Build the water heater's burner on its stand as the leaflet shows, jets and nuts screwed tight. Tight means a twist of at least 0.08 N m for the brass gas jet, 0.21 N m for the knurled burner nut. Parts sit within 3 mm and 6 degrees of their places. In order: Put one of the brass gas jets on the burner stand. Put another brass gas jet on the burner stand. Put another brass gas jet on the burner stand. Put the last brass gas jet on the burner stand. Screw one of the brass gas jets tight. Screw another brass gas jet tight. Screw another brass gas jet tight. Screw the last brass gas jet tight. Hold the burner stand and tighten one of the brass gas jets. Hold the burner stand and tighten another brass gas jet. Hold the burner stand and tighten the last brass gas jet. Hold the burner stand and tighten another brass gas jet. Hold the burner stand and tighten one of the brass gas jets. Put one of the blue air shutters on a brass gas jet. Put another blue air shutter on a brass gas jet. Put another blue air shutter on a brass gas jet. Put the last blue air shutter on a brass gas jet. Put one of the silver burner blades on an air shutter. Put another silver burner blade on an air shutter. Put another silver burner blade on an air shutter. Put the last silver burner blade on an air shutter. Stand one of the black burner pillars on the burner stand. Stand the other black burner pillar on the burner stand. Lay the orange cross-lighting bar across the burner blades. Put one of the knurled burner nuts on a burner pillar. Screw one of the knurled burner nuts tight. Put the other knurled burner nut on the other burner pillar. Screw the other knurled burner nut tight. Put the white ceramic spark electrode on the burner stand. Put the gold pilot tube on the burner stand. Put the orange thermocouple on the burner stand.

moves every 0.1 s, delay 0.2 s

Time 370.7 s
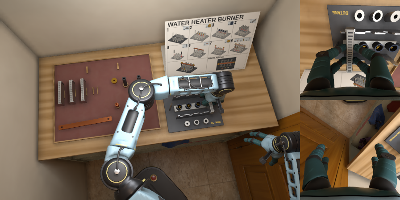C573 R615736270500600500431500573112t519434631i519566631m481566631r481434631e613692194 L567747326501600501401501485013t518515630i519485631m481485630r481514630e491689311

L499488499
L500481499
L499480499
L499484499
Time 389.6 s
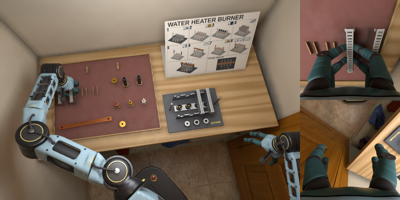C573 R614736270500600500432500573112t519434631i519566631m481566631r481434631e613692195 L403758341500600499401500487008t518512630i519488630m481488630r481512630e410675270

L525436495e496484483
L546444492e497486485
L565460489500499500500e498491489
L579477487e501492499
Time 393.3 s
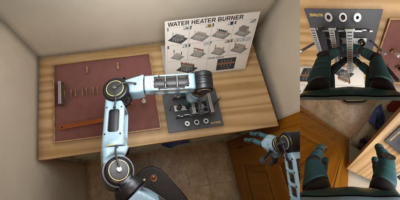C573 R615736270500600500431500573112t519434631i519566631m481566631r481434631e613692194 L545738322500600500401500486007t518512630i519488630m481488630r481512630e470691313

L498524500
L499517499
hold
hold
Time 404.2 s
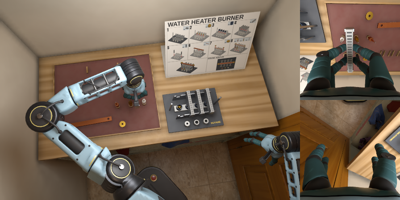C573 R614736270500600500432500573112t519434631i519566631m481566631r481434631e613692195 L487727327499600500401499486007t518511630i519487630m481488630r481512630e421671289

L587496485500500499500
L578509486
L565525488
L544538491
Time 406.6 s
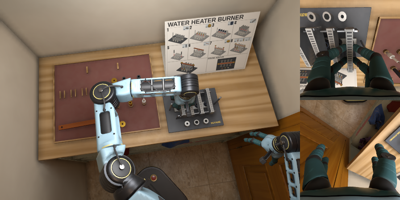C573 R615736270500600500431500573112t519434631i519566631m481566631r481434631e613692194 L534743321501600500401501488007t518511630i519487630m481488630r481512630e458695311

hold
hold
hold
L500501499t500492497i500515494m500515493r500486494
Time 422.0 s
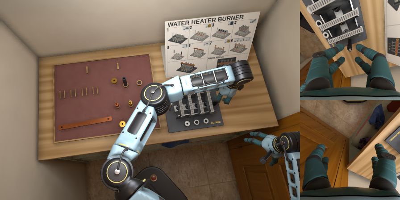C573 R615737270500600500431500573112t519434631i519566631m481566631r481434631e613692194 L570730330500600500512500599026t518521631i519479631m481479631r481521631e498688309

L418502526499455501500
L417503526499455501500
L417504525499455501500
L417504524499456501500
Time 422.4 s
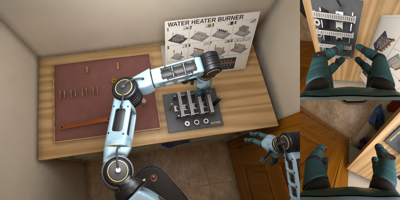C573 R615736270500600500431500573112t519434631i519566631m481566631r481434631e613692194 L544730338500600500463500593026t518521631i519479631m481479631r481521631e473689314

L417504524500456501500
L417504523500456501500
L417505522500457501500
L417505521500457500500
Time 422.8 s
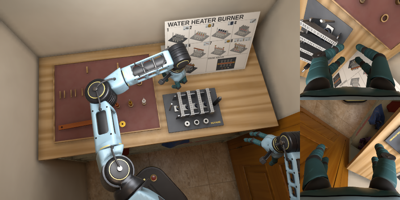C573 R614736270500600500431500573112t519434631i519566631m481566631r481434631e613692194 L521731345500600500427500569026t518521631i519479631m481479631r481521631e456688311

L417505520500457500500
L418506519500458501500
L422507517500460501500
L428510515500463501500
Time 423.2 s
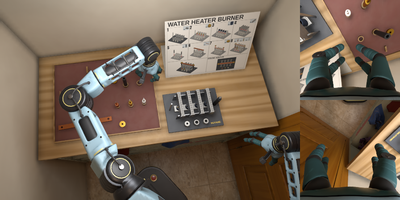C573 R614736270500600500431500573112t519434631i519566631m481566631r481434631e613692194 L494733352500600500404500527026t518521631i519479631m481479631r481521631e437682304

L441512512500470501500
L456514509500477500500
L473511505500486500500e493498494
Le497500497
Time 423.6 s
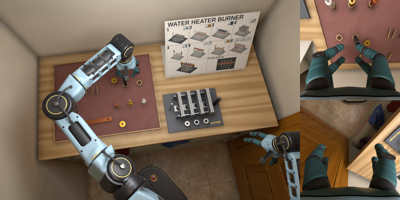C573 R614736270500600500431500573112t519434631i519566631m481566631r481434631e613692194 L472736356500600500401500487026t518521631i519479631m481479631r481521631e427676296

hold
hold
hold
hold
hold
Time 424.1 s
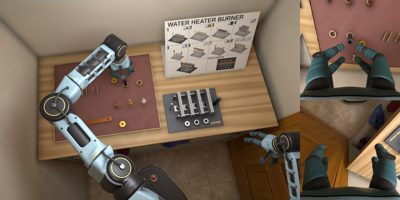C573 R614736270500600500431500573112t519434631i519566631m481566631r481434631e613692195 L467738357500600499402500478026t518521631i519479631m481479631r481521631e425675294

hold
L501500498
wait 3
L499512498
L499523497501500500500
L499530497
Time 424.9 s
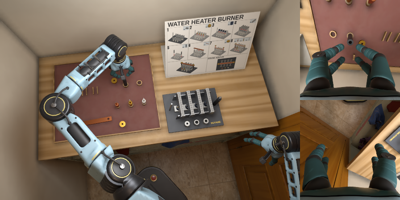C573 R614736270500600500432500573112t519434631i519566631m481566631r481434631e613692194 L467738357500600500402500478026t518521631i519479631m481479631r481521631e425675294

L500528498
L499519499
hold
hold
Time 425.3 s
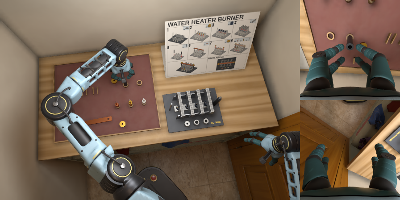C573 R614736270500600500431500573112t519434631i519566631m481566631r481434631e613692194 L467747357500600500402500478026t518521631i519479631m481479631r481521631e426676295

L500501498t500495500i500504500m500504500r500495500
hold
Lt500495500i500504500m500504500r500495500
Lt500495500i500504500m500504500r500495500
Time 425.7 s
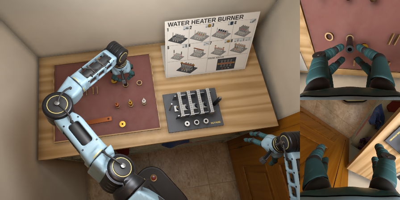C573 R614736270500600500431500573112t519434631i519566631m481566631r481434631e613692194 L467748357500600500402500478024t518520631i519480631m481480631r481520631e426676295

Lt500495500i500504500m500504500r500495500
Lt500499500i500499500m500504500r500495500
Lm500504500r500495500
Lt500501499m500504500r500495500
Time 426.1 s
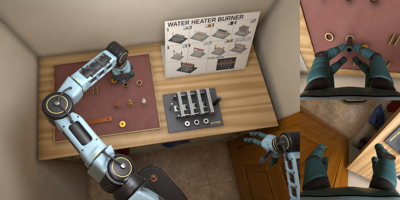C573 R614736270500600500432500573112t519434631i519566631m481566631r481434631e613692194 L467748357500600500402500478015t518514632i519483631m481485631r481514631e426676295

Lm500504500r500495500
Lm500504500r500495500
Lm500504500
Lm500504500
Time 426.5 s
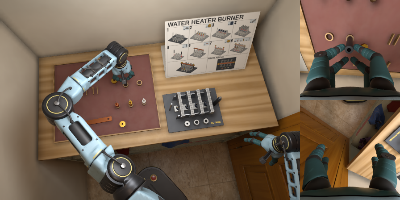C573 R614736270500600500431500573112t519434631i519566631m481566631r481434631e613692195 L467748357500600500402500478017t518515631i519482631m481490631r481508631e426676295

Lm500503500
Lt500497499i500505499m500505498r500494497
Lt500496500i500504500m500504499r500498499
Lt500501501i500501501m500503500
Lt500499500i500504499m500505498r500494498
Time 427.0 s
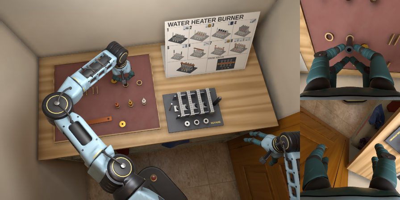C573 R614736270500600500432500573112t519434631i519566631m481566631r481434631e613692194 L467748357500600500402500478015t518514631i519483631m481493631r481506631e426676295

Lt500495497i500509496m500510495r500489495
Lt500493497i500511496m500512494r500487494
Lt500493497m500513494r500487494
hold
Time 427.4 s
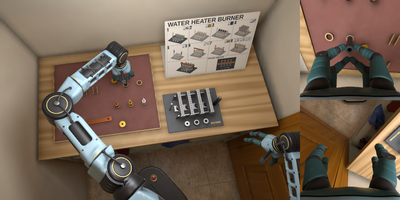C573 R614736270500600500432500573112t519434631i519566631m481566631r481434631e613692194 L467748357500600500402500478014t518514631i519484631m481493631r481505631e426676295

Lr500487494
Li500510496
hold
hold
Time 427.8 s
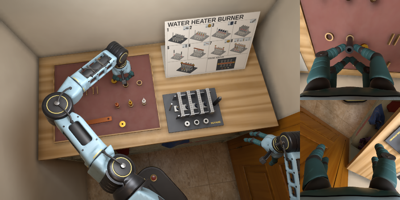C573 R614736270500600500431500573112t519434631i519566631m481566631r481434631e613692194 L467748357500600500402500478013t518513630i519484631m481494631r481505631e426676295

L503485497500497500500
L509471492500492500500
L523461482500480500500
L537461471500468500500
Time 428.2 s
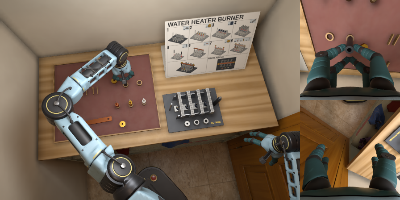C573 R614736270500600500431500573112t519434631i519566631m481566631r481434631e613692194 L468745356500600500403500475013t518513630i519484631m481494631r481505631e425675294

L548465462500458500500
L553468458499454500500
L555469456499452500500
L555469455499452499500
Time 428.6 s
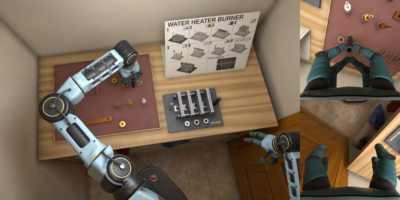C573 R614736270500600500431500573112t519434631i519566631m481566631r481434631e613692195 L479734348500600501416500445013t518513630i519484631m481494631r481505631e425674294

L556470455499452499500
L557470454500453499500
L557472455499453500500
Re500500500 L555475457499456500500e542514526
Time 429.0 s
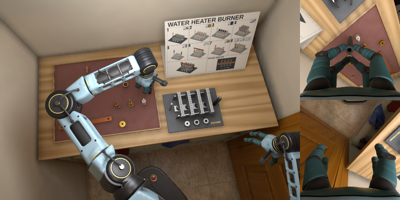C573 R614736270500600500432500573112t519434631i519566631m481566631r481434631e613692195 L500723333500600500462500407013t518513630i519485631m481494631r481505631e432678300

L547486463499462499500
L536497471500471499500
L521503481500482499500
L510504490
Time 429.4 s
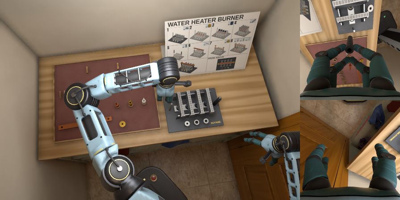C573 R615737270500600500432500573112t519434631i519566631m481566631r481434631e613692194 L515717322500600500502500400013t518513630i519485631m481494631r481505631e441682306

hold
hold
hold
L499505498501500500500
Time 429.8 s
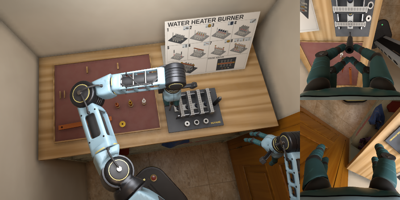C573 R614736270500600500431500573112t519434631i519566631m481566631r481434631e613692194 L519718319500600500514500401013t518513630i519485631m481494631r481505631e446683308

L499510497502500500500
L499514497
L499514498
L499510499
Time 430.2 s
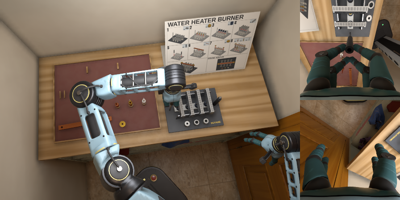C573 R615736270500600500432500573112t519434631i519566631m481566631r481434631e613692194 L519719318500600501514501401013t518513630i519485631m481494631r481505631e445683308

hold
hold
hold
hold
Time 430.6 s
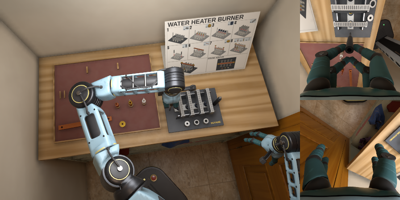C573 R615736270500600500431500573112t519434631i519566631m481566631r481434631e613692194 L519722318500600502514501401013t518513630i519485631m481494631r481505631e444684308

L500513499
L500526499
L499540498
L499546499
L499548498
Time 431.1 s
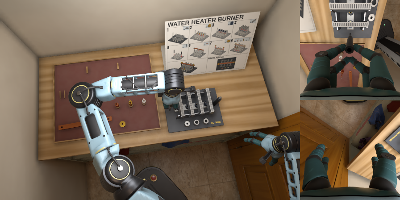C573 R615736270500600500431500573112t519434631i519566631m481566631r481434631e613692194 L519729318500600501514501401013t518513630i519485631m481494631r481505631e444685307

L499545499
L499536499
L499526499
L499515499
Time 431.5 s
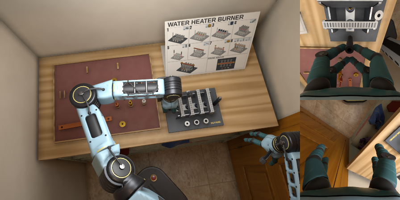C573 R615736270500600500431500573112t519434631i519566631m481566631r481434631e613692194 L518744318500600501514501401013t518514630i519485631m481494631r481505631e443687306

hold
hold
hold
hold
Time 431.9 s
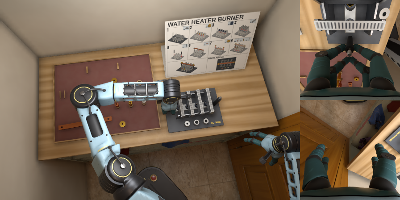C573 R615736270500600500432500573112t519434631i519566631m481566631r481434631e613692194 L518747318500600501514501401013t518514630i519485630m481494631r481505631e443688306

Lt500497499i500505498m500506497r500493497
Lt500501500i500501500m500499500r500499500
Lt500502500i500498500m500498500r500502500
Lt500504500i500496500m500496500r500504500
Lt500507500i500492500m500489499r500512499
Li500494500r500513499
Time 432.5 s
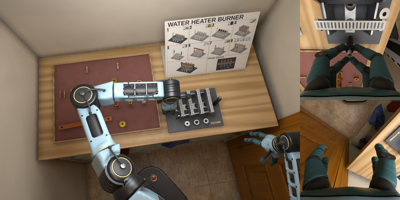C573 R615736270500600500431500573112t519434631i519566631m481566631r481434631e613692194 L518747318500600502514501401018t518516630i519482631m481491631r481507632e443688306

Lt500501501i500500501m500492500
Li500502500
L500493499
L500479499
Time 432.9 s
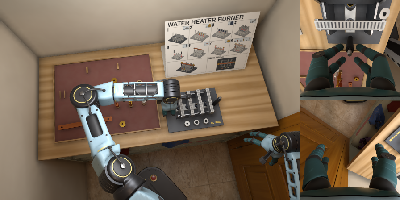C573 R615736270500600500431500573112t519434631i519566631m481566631r481434631e613692194 L518747318500600502514501401026t518521631i519478631m481481631r481519631e443688306

L500468499
L500465499
L499472499
L499484499
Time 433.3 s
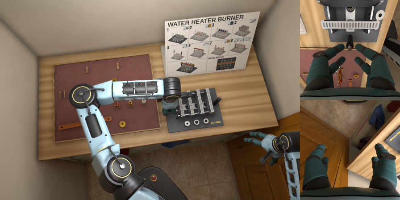C573 R615736270500600500432500573112t519434631i519566631m481566631r481434631e613692194 L518739318500600502514502401024t518520631i519480631m481481631r481520631e443686306

hold
hold
hold
L500500499
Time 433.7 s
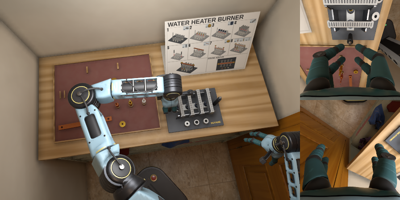C573 R615736270500600500431500573112t519434631i519566631m481566631r481434631e613692194 L518735318500600502514501401024t518520631i519480631m481481631r481520631e443686307

R500496499e500496500 L500496499e501494500
R500489499e500489500 L500489499e500487500
R500480499e500480500 L499480499e500479500
R499472499e500473501 L499472498e500474500
R499467499e500470501 L499467498e501472500
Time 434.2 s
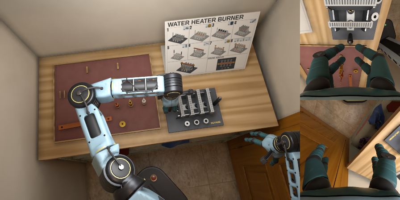C573 R615733270500600500431500573112t519434631i519566631m481566631r481434631e613689194 L518732318500600502514501401024t518520631i519480631m481481631r481520631e443683307

R499468499e500470501 L500468499e501472500
R500470499e500471500 L500470499e501472500
R500474498e500472500 L500474499e501472500
R500473498e500471500 L500473499e500471500
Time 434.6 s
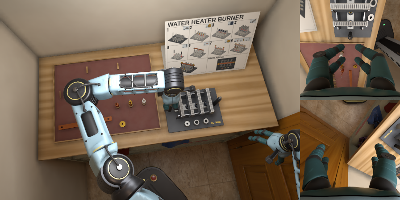C573 R614723270500600500431500573112t519434631i519566631m481566631r481434631e613680195 L518721318500600502514502401024t518520631i519480631m481481631r481520631e443673307

R499471498e500470500 L500471499e500470500
R499472499e500470500 L500472499e500470500
R499477499e500473500 L499477499e500471500
R500486499e499482500 L499486499e500480500
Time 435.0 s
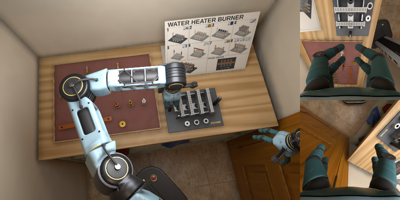C573 R615715270500600500432500573112t519434631i519566631m481566631r481434631e613673195 L518713318500600502514501401024t518520631i519480631m481481631r481520631e443666307

hold
hold
hold
hold
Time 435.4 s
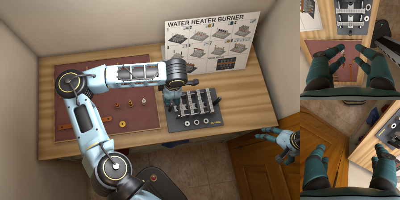C573 R615710270500600500431500573112t519434631i519566631m481566631r481434631e612666194 L518709318500600501514501401024t518520631i519480631m481481631r481520631e443659307

hold
B504495504
B511484512
B520471521
R504502498 B526463526
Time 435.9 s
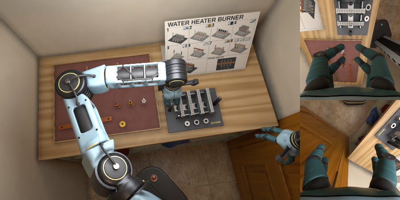C573 R615710271500600500431500572112t519434631i519566631m481566631r481434631e613666195 L518708318500600501514501401024t518520631i519480631m481481631r481520631e443659306

B526464525
B519473519
B509487509
hold
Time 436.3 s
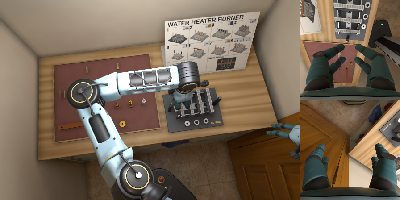C573 R629711275499600500426500567112t519434631i519566631m481566631r481434631e631666200 L529708315499600502521502402024t518520631i519480631m481481631r481520631e453659298

L494500499
hold
hold
hold
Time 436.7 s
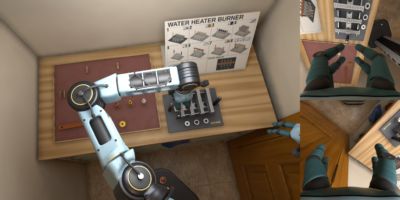C573 R627710276500600500426500567112t519434631i519566631m481566631r481434631e632666200 L527708316500600502522501402024t518520631i519480631m481481631r481520631e453659297

hold
hold
Lt500501500m500499500
Lt500507502i500494502m500493502r500507502
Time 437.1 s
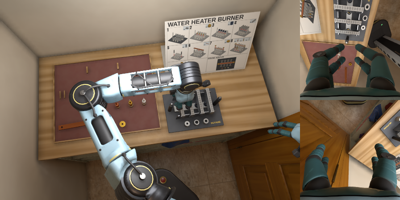C573 R628710276500600500426500567112t519434631i519566631m481566631r481434631e632666200 L528708316500600502522501402024t518520631i519480631m481481631r481520631e454659298

Lt500522504i500479504m500478504r500522504
Lt500535502i500464503m500464502r500536503
Lt500536498i500462498m500462498r500538498
Lt500525496i500473496m500473496r500527496
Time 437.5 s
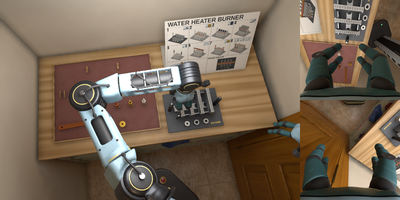C573 R628710276500600500426500567112t519434631i519566631m481566631r481434631e632666200 L528708316500600502522501402050t518535635i519468634m481468635r481532634e454659298

hold
hold
Li500497499m500497499
L498501499t500494500i500505500m500505500r500495500
